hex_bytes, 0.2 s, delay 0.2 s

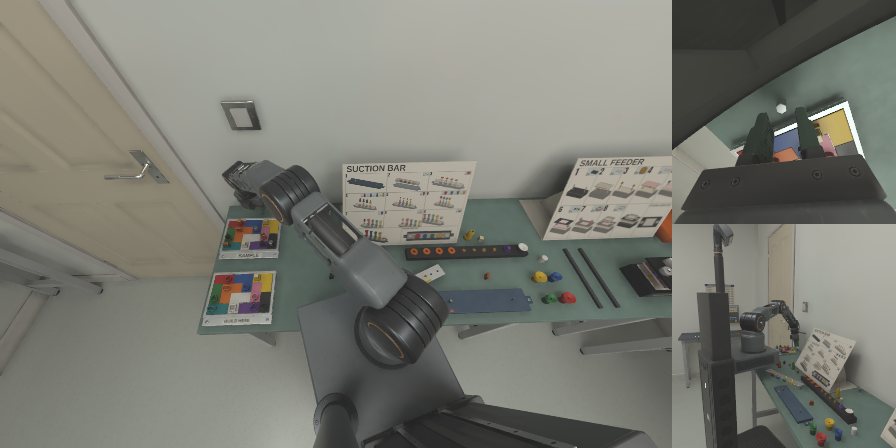R -293 726 550, 4 99 14, 96 0 -28, 30. Base. Camera 785, 0 84 54, 100 0 0

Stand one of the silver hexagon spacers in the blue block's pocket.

8068018038017FC812AF0800800800
